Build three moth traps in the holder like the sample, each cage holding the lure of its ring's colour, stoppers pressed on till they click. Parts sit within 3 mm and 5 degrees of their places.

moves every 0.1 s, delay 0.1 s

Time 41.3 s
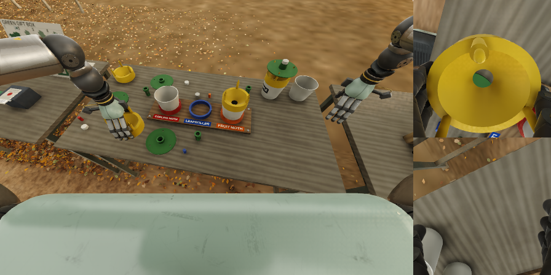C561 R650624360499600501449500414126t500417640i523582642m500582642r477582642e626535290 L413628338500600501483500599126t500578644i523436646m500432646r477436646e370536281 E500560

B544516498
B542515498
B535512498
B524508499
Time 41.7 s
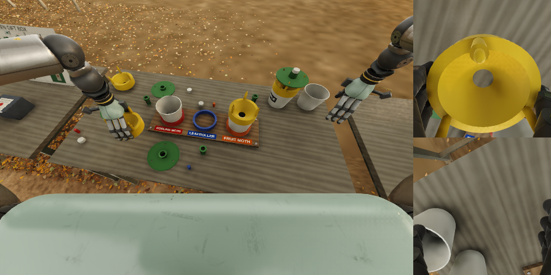C562 R650624358499600500450500414126t500417640i523582642m500582642r477582642e628534287 L414629336501600500483501599126t500578644i523436646m500432646r477436646e371536278 E500560

B512504500
B507501500
B513499500
B525498499
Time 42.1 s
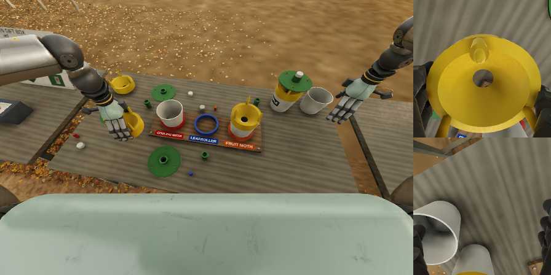C561 R650623358499600501449500414126t500417640i523582642m500582642r477582642e627534289 L414628336500600500483500599126t500578644i523436646m500432646r477436646e370536280 E500560

B536498499
Lt500491503m500509502 B544498500
B546498500
B544498499
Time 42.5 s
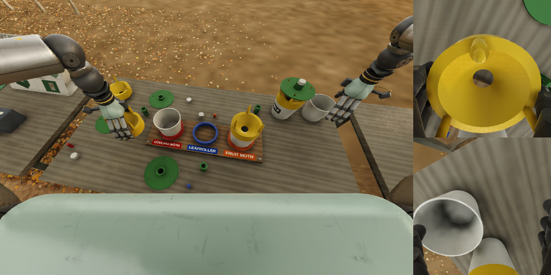C561 R650624359499600500450500414126t500417640i523582642m500582642r477582642e626535287 L414629337500600500483500599126t500578644i523436646m500432646r477437646e370536279 E500560

L500497495 B537498499
B527498500
L500497496501500500500 B515499500
hold
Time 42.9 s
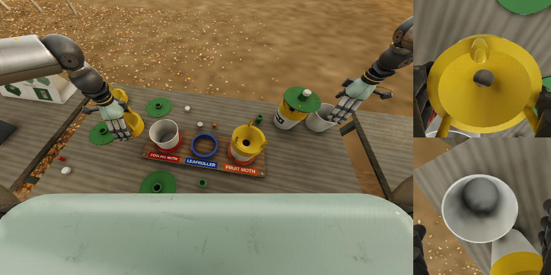C562 R650624358499600500449500414126t500417640i523582642m500582642r477582642e627534287 L414628336500600500483500599126t500578643i523436646m500433646r477437646e370536279 E500560

hold
hold
hold
hold
